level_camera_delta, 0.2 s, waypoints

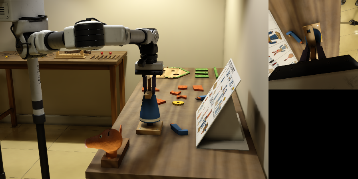R 53 423 1543, 0 100 0, -99 0 16, 23. Base. Camera 594, -1 26 97, 100 2 0

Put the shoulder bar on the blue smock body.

R500503500500500500477
